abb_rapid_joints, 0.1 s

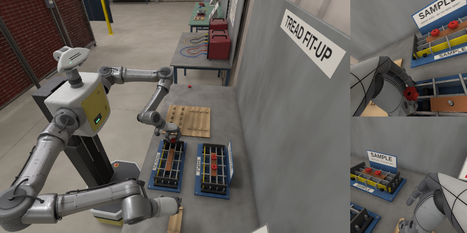R joints 50 90 -58 108 105 -33 26, 628 -401 152, -5 50 -87, 99 10 0, 21, tips 14 25 134, 17 77 136, 7 47 80, -11 43 71. L joints 85 30 -91 120 55 -102 137, 566 -6 96, 0 0 -100, -88 -47 0, 23, tips 15 -31 134, 26 -71 135, 7 -71 135, -11 -47 60. Torso joints 748. Base. Camera 730 -753 959, -14 74 -66, 99 17 -3
T_ROB_R: MoveAbsJ [49.9,90.1,-57.9,107.5,105.2,-32.9,26.0], vmax, fine, tool0;
T_ROB_R: g_MoveTo 21.0;
T_ROB_R: Set_thumb [14.3,24.6,133.7];
T_ROB_R: Set_index [16.7,76.7,135.7];
T_ROB_R: Set_middle [6.5,47.0,79.6];
T_ROB_R: Set_ring [-10.8,43.4,71.0];
T_ROB_L: MoveAbsJ [85.5,30.1,-90.7,119.8,54.7,-101.5,136.5], vmax, fine, tool0;
T_ROB_L: g_MoveTo 23.3;
T_ROB_L: Set_thumb [15.4,-31.1,133.9];
T_ROB_L: Set_index [25.9,-70.6,135.0];
T_ROB_L: Set_middle [6.8,-70.6,135.0];
T_ROB_L: Set_ring [-10.7,-46.9,60.3];
Set_torso [747.6];
Set_base [0.0,0.0,0.0];

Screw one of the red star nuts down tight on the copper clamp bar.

T_ROB_R: MoveAbsJ [49.8,90.2,-57.9,107.6,105.3,-32.8,26.0], vmax, fine, tool0;
T_ROB_R: g_MoveTo 21.4;
T_ROB_R: Set_thumb [14.2,24.6,133.7];
T_ROB_R: Set_index [17.2,76.6,135.6];
T_ROB_R: Set_middle [6.2,47.5,79.5];
T_ROB_R: Set_ring [-10.8,43.3,70.3];
T_ROB_L: MoveAbsJ [88.8,22.2,-91.0,112.8,58.5,-101.1,138.8], vmax, fine, tool0;
T_ROB_L: g_MoveTo 8.7;
T_ROB_L: Set_thumb [15.4,-51.1,127.9];
T_ROB_L: Set_index [24.6,-61.1,132.3];
T_ROB_L: Set_middle [5.9,-61.1,131.3];
T_ROB_L: Set_ring [-10.7,-47.0,60.3];
Set_base [0.0,0.1,0.0];
